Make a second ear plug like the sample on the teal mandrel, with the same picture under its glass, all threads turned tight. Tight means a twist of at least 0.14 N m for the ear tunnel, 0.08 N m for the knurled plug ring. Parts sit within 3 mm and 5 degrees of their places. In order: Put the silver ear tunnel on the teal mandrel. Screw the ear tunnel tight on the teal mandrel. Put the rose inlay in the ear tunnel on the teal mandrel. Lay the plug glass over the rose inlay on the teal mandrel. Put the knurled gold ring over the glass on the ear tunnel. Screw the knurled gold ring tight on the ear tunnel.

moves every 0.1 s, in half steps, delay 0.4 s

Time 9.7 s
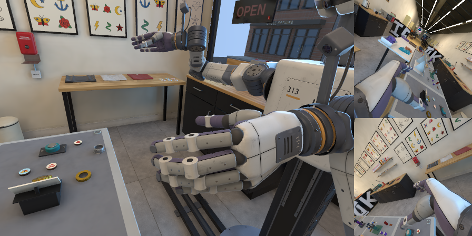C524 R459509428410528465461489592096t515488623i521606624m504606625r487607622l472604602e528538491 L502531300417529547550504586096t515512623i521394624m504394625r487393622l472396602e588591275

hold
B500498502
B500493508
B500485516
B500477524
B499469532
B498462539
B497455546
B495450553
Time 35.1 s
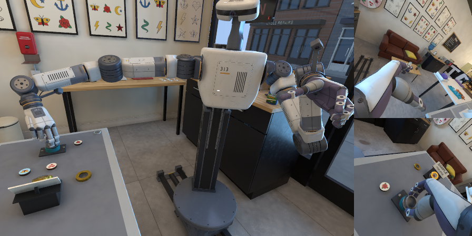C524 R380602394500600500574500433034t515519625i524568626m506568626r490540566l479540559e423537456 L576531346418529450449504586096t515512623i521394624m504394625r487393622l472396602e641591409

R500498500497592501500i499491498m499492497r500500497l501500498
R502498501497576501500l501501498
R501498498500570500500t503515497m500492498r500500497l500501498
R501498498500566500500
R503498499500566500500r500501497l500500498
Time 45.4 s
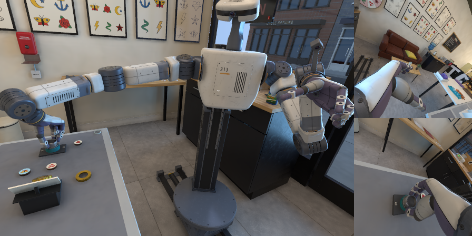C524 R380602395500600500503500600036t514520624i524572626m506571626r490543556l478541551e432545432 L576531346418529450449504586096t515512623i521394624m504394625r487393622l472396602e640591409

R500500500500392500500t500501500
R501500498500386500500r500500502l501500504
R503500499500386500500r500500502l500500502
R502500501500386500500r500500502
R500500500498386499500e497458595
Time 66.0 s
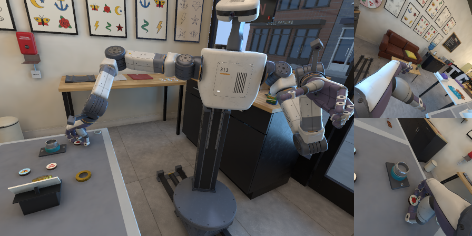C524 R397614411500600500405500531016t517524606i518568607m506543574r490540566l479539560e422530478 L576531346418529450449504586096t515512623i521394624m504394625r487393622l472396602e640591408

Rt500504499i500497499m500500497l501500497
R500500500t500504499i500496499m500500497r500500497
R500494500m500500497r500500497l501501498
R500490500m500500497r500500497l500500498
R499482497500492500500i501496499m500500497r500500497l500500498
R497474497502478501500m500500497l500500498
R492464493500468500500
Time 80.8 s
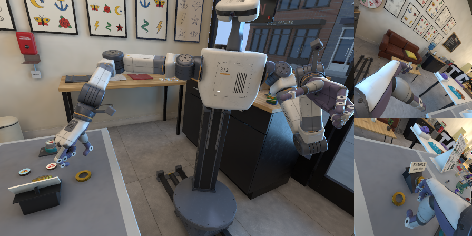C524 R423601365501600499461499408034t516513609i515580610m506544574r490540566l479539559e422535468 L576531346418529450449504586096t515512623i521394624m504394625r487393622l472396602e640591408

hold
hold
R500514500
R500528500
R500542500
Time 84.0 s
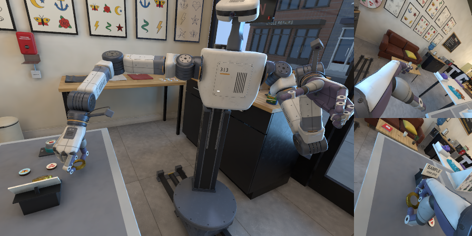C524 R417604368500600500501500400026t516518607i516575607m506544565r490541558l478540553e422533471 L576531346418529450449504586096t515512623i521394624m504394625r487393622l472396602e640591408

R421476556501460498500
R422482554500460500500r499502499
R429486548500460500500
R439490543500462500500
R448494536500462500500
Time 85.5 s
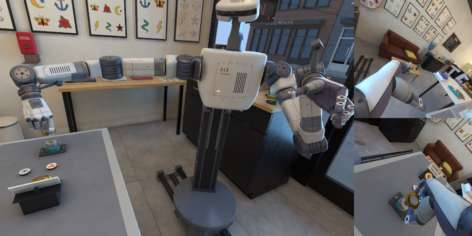C524 R380593395500600500573500432027t516518607i516575607m506545562r490543556l478542551e423538457 L576531346418528450449504586096t515512623i521394624m504394625r487393622l472396602e640591408

R500538500
R500532500
R501524498
R500514500
R500508500
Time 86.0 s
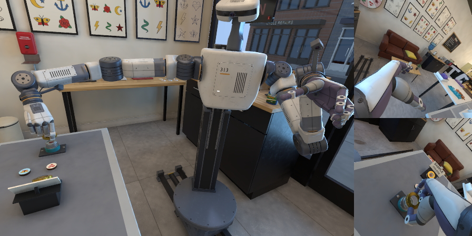C524 R380600395500600500573500431027t516518607i516575607m506545562r490543556l478542551e423540456 L576531346418529450449504586096t515512623i521394624m504394625r487393622l472396602e640591408

R500506500
R500506500
hold
hold
R498502499499532502500
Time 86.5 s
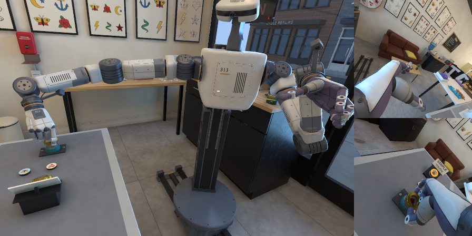C524 R380604395500600500573500431027t516518607i516575607m506545562r490543556l478542551e423541454 L576531346418529450449504586096t515512623i521394624m504394625r487393622l472396602e640591408

R498502499500566500500
R501500503500584500500
R499502502500592500500
R500502500500598500500
R500502500499586502500
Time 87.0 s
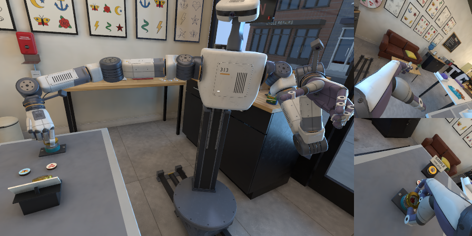C524 R380604395500600500556500417026t517518606i517575607m506545562r490543556l478542551e422538464 L576531346418528450449504586096t515512623i521394624m504394625r487393622l472396602e640591408

R500502500499570502500e508466537
R499502502498562499500
R500502500498560499500
R500502500500556500500
R500502500500552500500
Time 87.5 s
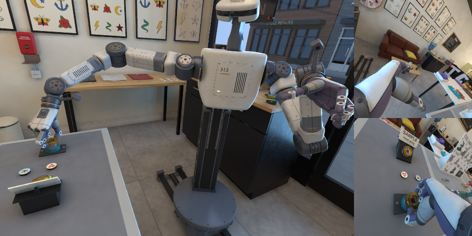C524 R380604395500600501485501401026t516519606i517575607m506545562r490543556l478542551e423525481 L577531346418528450449504586096t515512623i521394624m504394625r487393622l472396602e640591408

R500502500500552500500
R500502500500554500500
R500502500500564500500e495522496
R500502500500578500500
R500502500500588500500
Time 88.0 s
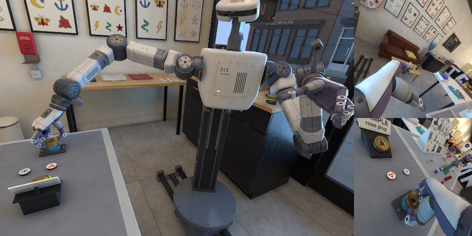C524 R380604395500600500440500420026t516519606i517575607m506545562r490543556l478542551e424516481 L576531346418529450449504586096t515512623i521394624m504394625r487393622l472396602e640591408

R500502500500600500500
R500502500500610500500
R500502500502614501500
R500502500502614501500
R500502500500614500500e510584410
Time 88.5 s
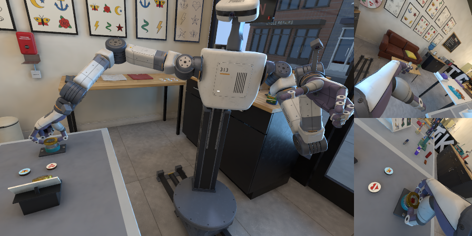C524 R380604395500600500403500476026t516519606i517575607m506545562r490543556l478542551e422524477 L576531346418529450449504586096t515512623i521394624m504394625r487393622l472396602e640591408

R500502500501614498500
R501502498503614499500
R502504501503610497500
R504504501501600496500e534512397
R503504499501588498500e534478402
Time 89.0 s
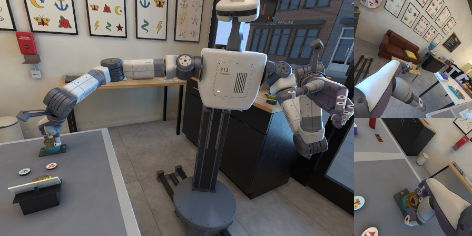C524 R380604395499600499428500569026t516518607i517575607m506545562r490543556l478542551e423545457 L577531346418529450449504586096t515512623i521394624m504394625r487393622l472396602e640591408

R501500498500564500500
R501498498500532500500
hold
hold
hold
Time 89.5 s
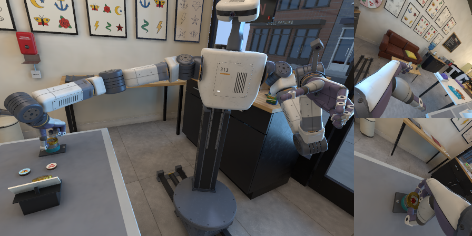C524 R380604395499600500500500600026t516519606i517575607m506545562r490543556l478542551e432548433 L577531346418528450449504586096t515512623i521394624m504394625r487393622l472396602e640591408

Rt500504499i500496499
Rt500501500i500499500
Rt499499500i500501500
R500502500498494499500t500496501i500503500
R500502500500466500500t499495503i499504503
R499500502500436500500t499496504e463486570
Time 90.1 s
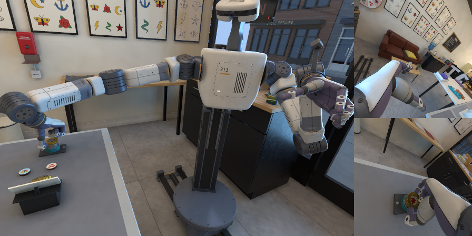C524 R380604395499600500504500600026t516519606i516575607m506545562r490543556l478542551e432548431 L576531346418529450449504586096t515512623i521394624m504394625r487393622l472396602e640591408

R499498502500414500500i499502503m500499503r500498502l500499502
R501500503501400498500t500499501m500498507r500499504l501498503
R502500501501392498500m500499509r501497504l501498505
R502500501501388498500r500499505l500500504
R500500500498388499500m500500505r500500504l500500503
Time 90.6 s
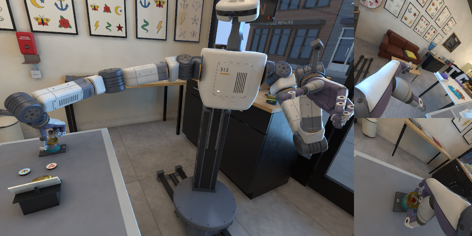C524 R380604395499600500473500596034t515513610i515580610m506545562r490543556l478542551e427545444 L576531346418529450449504586096t515512623i521394624m504394625r487393622l472396602e640591408

R500500500498388499500m500500503r500500504
R500498500498388499500r500499503l501500502
R501498498498388499500r500500502
R501500498498394499500e508458571
R500500500498402499500r500500501l500499501
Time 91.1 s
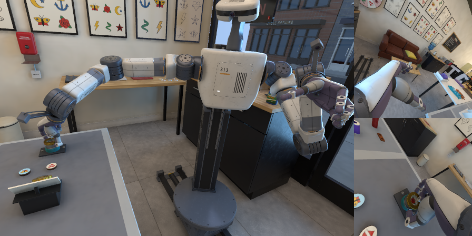C524 R380605395500600500406500533034t515513610i515581611m506543573r490541563l478540557e422535468 L576531346418528450449504586096t515512623i521394624m504394625r487393622l472396602e640591408

R500500500499410497500e507468528
R496500499498422499500e505464508
R495498496498438499500
R496498499498444499500
R498500499498446499500
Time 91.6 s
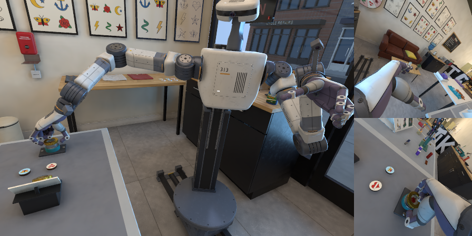C524 R381605395500600501418501443034t515513610i515581611m506543574r490540566l478539559e423524483 L576531346418528450449504586096t515512623i521394624m504394625r487393622l472396602e640591408

R498500499499444502500
R498500499500440500500
R501500498500438500500
R501502498500436500500
R501502498500422500500
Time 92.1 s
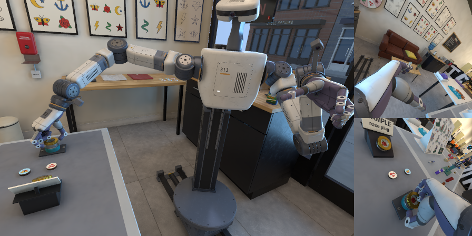C524 R380605395500600500459500409034t515513610i515581611m506543574r490540566l478539559e423524484 L576531346418529450449504586096t515512623i521394624m504394625r487393622l472396602e640591408

R501500498500408500500
R501498498498404499500
R499500497500410500500
R501502498500422500500
R502502501502452501500
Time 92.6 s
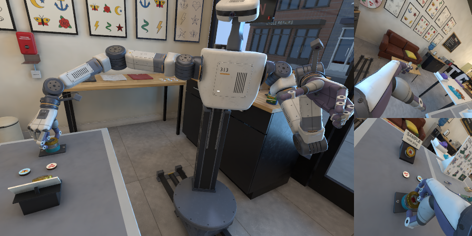C524 R380605395500600501519501402034t515513610i515581611m506543574r490540566l478539559e422533475 L576531346418529450449504586096t515512623i521394624m504394625r487393622l472396602e640591408

hold
R499500504502496501500
hold
hold
hold
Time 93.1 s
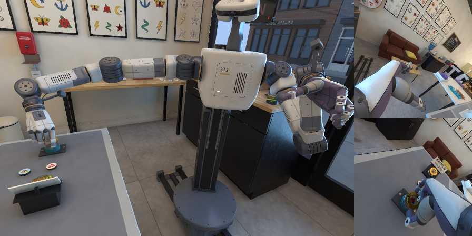C524 R380605394500600500573500431034t515513610i515581611m506543574r490540566l478539559e423541454 L576531346418529450449503586096t515512623i521394624m504394625r487393622l472396602e640591408

hold
R502500501500502500500t501505496i501495496
hold
R500500500500502500500
Rt500505499i500502500
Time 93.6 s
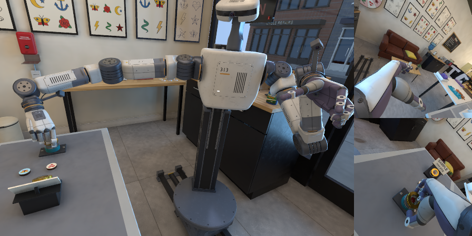C524 R380605395500600500573500432034t515513610i515581611m506543574r490540566l478539559e424541454 L576531346418529450449504586096t515512623i521394624m504394625r487393622l472396602e640591408

Rt500502499i501498499
R500500500500506500500t500504499i501495498m500500498r500501498l501500498
R500500500500534500500t500506499i501492498m500500497r500500497
R499498502500564500500m500500497r500500497l501501497
R501498503500584500500t500507499m500500497r500500497
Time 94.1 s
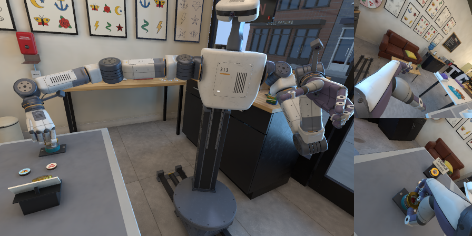C524 R380605395500600500572500431027t516518607i516577608m506543574r490540566l478539559e423541455 L576531346418529450449504586096t515512623i521394624m504394625r487393622l472396602e640591408

R499500502500594500500m500500497r500500497l501500498
R499500502500598500500m500500497r500500497l500500498
R500498500499586502500m500500497r500500497l500500498e507466562
R500498500497572501500
R500500500497564501500m500500497r500501497l500501498
